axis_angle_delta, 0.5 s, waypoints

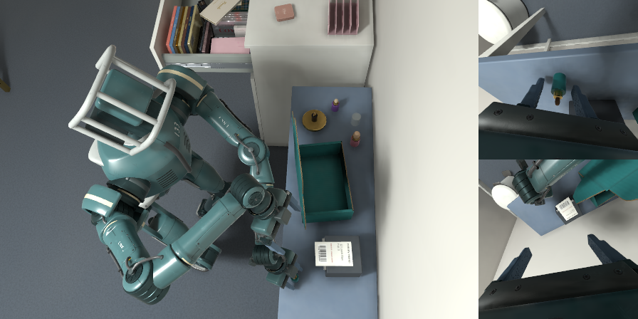R 523 -90 386, 44 0 -90, 0 100 0, 110. L 556 -143 29, 42 0 -91, 4 100 2, 54. Base. Camera 653 -362 1456, -27 34 -90, 91 40 -13

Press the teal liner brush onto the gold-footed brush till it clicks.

right position: 0.0 0.0 0.0
left rotation: 0.17 -0.99 0.02 0.5; gripper: 0.2
